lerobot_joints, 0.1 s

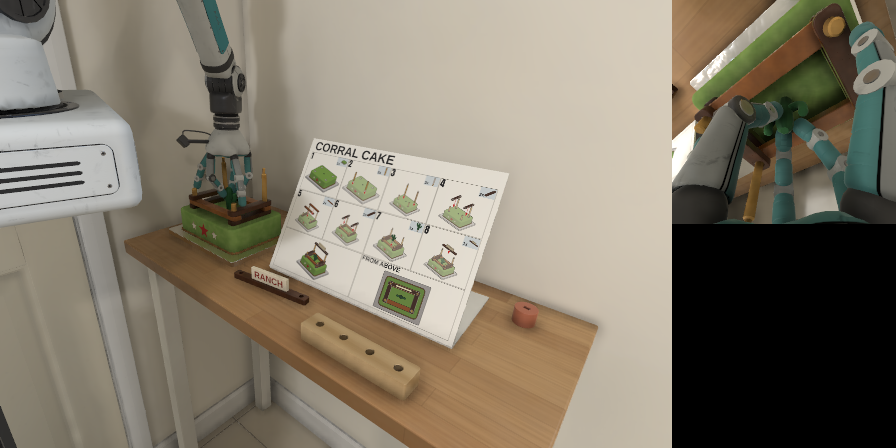R joints -49 51 92 3 39 30, 423 432 944, -5 -1 -100, 96 29 -5, 17, tips 0 -16 147, 89 -29 145, 10 14 146, -10 13 147, -89 -29 146. Torso joints 841. Base. Camera 118 -485 1257, 52 76 -39, 83 -55 3
{"j1.pos": -49.1, "j2.pos": 51.1, "j3.pos": 92.3, "j4.pos": 2.9, "j5.pos": 38.8, "j6.pos": 30.1, "grip.pos": 11, "thumb_x.pos": 0.0, "thumb_y.pos": -15.6, "thumb_z.pos": 146.8, "index_x.pos": 89.2, "index_y.pos": -29.0, "index_z.pos": 145.0, "middle_x.pos": 10.2, "middle_y.pos": 14.1, "middle_z.pos": 146.3, "ring_x.pos": -10.1, "ring_y.pos": 13.5, "ring_z.pos": 146.7, "little_x.pos": -88.8, "little_y.pos": -28.6, "little_z.pos": 145.5, "t1.pos": 840.6, "forward.pos": 0.0, "left.pos": 0.0, "turn_left.pos": 0.0}

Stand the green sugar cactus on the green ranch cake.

{"j1.pos": -49.1, "j2.pos": 50.8, "j3.pos": 92.5, "j4.pos": 2.9, "j5.pos": 38.9, "j6.pos": 30.1, "grip.pos": 13, "thumb_x.pos": 0.0, "thumb_y.pos": -18.6, "thumb_z.pos": 146.7, "index_x.pos": 90.3, "index_y.pos": -29.1, "index_z.pos": 144.5, "middle_x.pos": 12.2, "middle_y.pos": 16.3, "middle_z.pos": 145.8, "ring_x.pos": -12.1, "ring_y.pos": 15.9, "ring_z.pos": 146.7, "little_x.pos": -89.8, "little_y.pos": -29.1, "little_z.pos": 145.0, "t1.pos": 840.6, "forward.pos": -0.1, "left.pos": -0.2, "turn_left.pos": 0.0}
